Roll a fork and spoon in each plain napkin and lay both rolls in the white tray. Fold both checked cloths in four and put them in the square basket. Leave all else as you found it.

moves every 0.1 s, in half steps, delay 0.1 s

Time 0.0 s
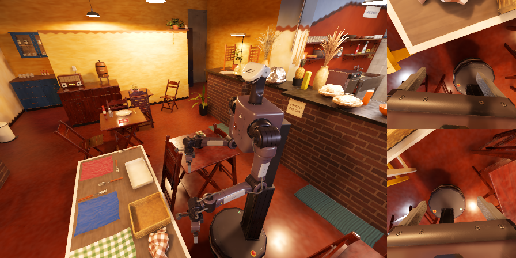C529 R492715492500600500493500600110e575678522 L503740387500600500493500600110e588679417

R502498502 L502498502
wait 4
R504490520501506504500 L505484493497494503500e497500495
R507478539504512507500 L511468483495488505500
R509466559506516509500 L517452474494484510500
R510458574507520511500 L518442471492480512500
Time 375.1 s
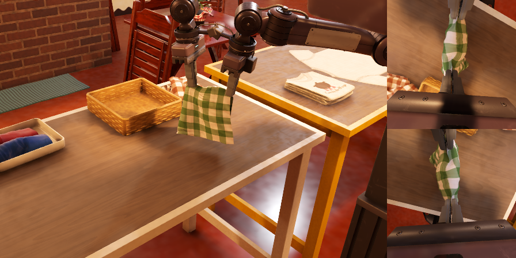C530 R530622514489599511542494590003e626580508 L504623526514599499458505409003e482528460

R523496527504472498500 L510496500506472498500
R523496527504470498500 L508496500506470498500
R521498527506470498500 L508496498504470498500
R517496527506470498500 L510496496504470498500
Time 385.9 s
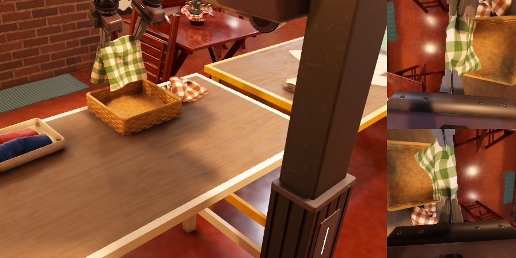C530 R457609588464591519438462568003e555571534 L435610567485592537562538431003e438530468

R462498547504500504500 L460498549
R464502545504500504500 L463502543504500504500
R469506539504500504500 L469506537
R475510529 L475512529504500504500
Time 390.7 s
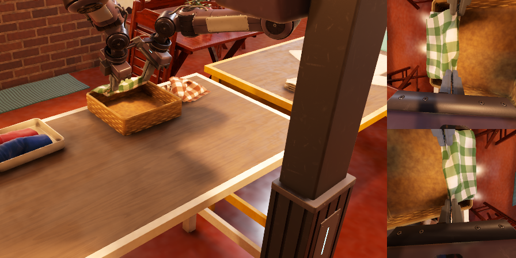C530 R464644582466592517437464569003e562574533 L442645561486592536562537431003e447545468

R519522483498500498500 L517522481496500498500
R519522483498500498500 L517520483
R517522483496500498500 L517522483498500498500
R517520483 L515522480498500498500
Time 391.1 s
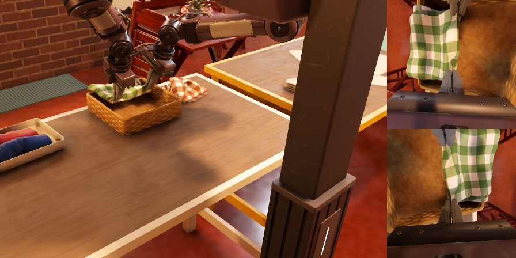C530 R467649578467593516437466570003e565575531 L445649558487593534563534430003e448548467

R517520483498500498500 L515520482498500498500
R517520483498500496500 L517520481498500498500
R519518483 L517516481498500498500
R519512481498500498500 L517512481498500498500
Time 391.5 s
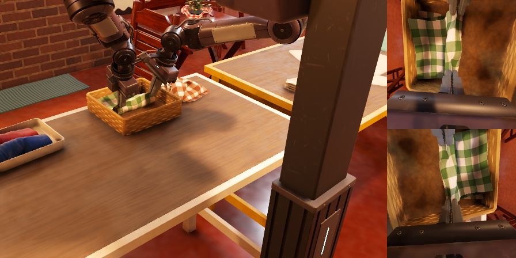C530 R471654574469594514436469570003e566576530 L448655553489594533564532430003e449550466

R519508481 L519510481
R519508481 L521508479498500500500
R519506481498500500500 L519506479498498500500
R519506479498500498500 L519506481498498498500
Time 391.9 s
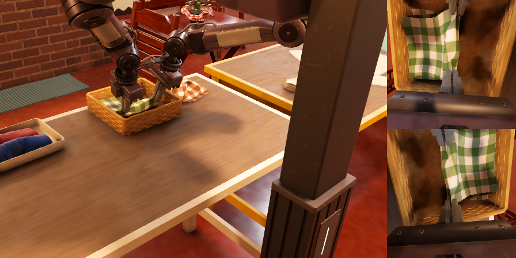C530 R475657570470594513436470571003e570577528 L452657549490594531564530429003e449552463

R519506481498500498500 L517506481498500498500
R521508481 L519506479
R519506481 L519506479498500498500
R515504484500500498500 L515504484
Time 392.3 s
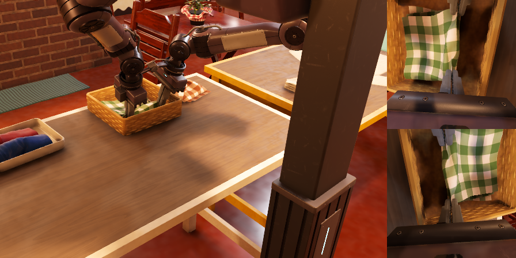C530 R479659566470595511436471571003e573579525 L456659545491595530564529429003e448553461

R510502490 L508502490
R506500494 L506502494
Le500496508
hold
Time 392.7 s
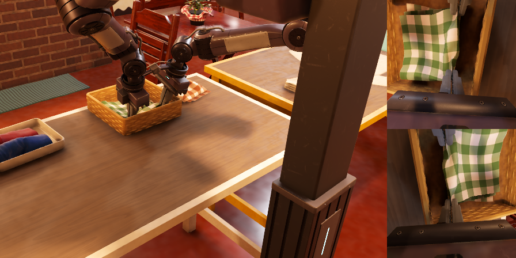C530 R480659564471595511436472571003e575579524 L458660543492595530565528429003e448553459

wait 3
L500498498
L500498496
hold
L500498498
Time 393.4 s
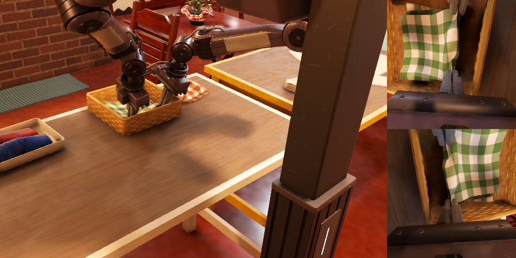C530 R480659564471595511435472571003e576579524 L457660543492595530565528429003e448553460

hold
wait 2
R504502498496500498500 L502502496498500498500
R504506496494500496500 L504506494496500496500
R504506494496500496500 L506506494494500496500
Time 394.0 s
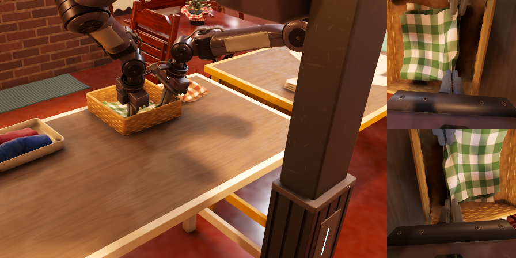C530 R480660564472595510435473571003e575579524 L457660543493595529565527429003e448553460

R506506494496500496500 L504506494494500498500
L504504494496500498500
hold
hold
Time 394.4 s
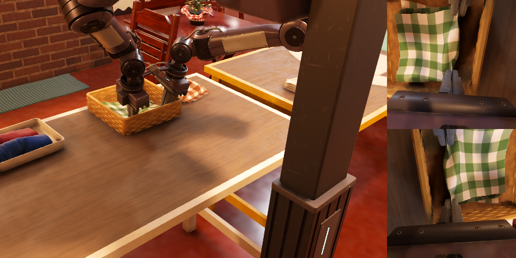C530 R481661563474596507435477572003e573579524 L458661543495596526565523428003e449553461

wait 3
R502498500
hold
hold
R502498500498500498513 L500500496498500500513
L502500496496500498500
R502498498498500498500
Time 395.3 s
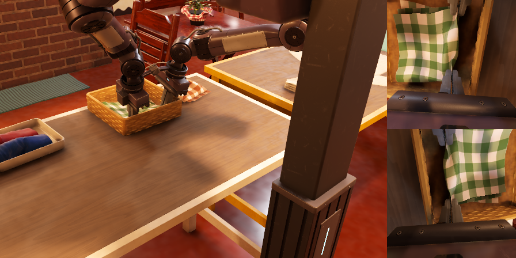C530 R481661563474596507435477572003e573579524 L458661542495596526565523428003e449553461

hold
hold
hold
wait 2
R504498496496500496500 L504498496498500496500
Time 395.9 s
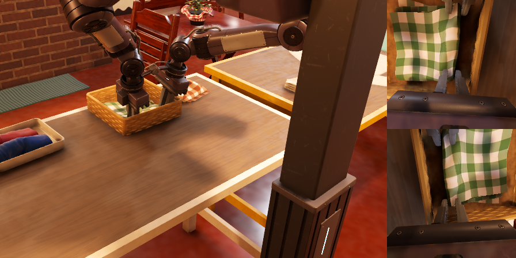C530 R481661563476597506434479573016e572579524 L458662542496597524566521427016e449553462

R506496492492500494500 L506496492492500494500
R508494490490500492500 L508492490488500490500
R510490490488500488500 L508490490488500488500
R506482492492500492500 L508484492492500492500
